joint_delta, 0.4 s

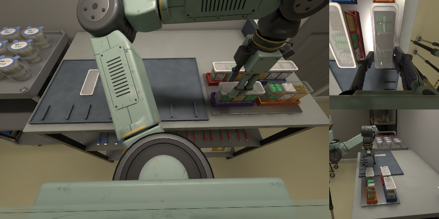R joints -26 111 67 120 60 98 -11, 502 -239 103, 0 0 -100, -100 -1 0, 51. Torso joints 571. Base. Head -1 60. Camera 223 -1 433, 50 -1 -87, -2 -100 0

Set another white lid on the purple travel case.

R500499501501501499500515
